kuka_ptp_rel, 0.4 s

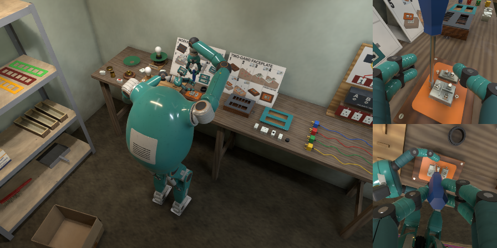R joints 118 25 -73 70 101 -96 141, 496 67 1041, 1 0 -100, 35 -94 0, 15, tips 0 -16 145, 12 17 146, -12 16 146. L joints 31 38 -13 113 82 -52 52, 492 68 914, 37 -87 -33, -92 -39 -1, 49, tips 0 34 145, 12 -32 146, -12 -32 146. Torso joints 449. Base. Camera -874 -666 2171, 59 34 -73, 50 -87 0

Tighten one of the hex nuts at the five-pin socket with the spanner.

R: PTP_REL {A1 -2.03, A2 0.02, A3 3.52, A4 1.33, A5 -3.18, A6 -2.15, A7 -46.19}
R: GRIP(0.4)
L: GRIP(50.0)
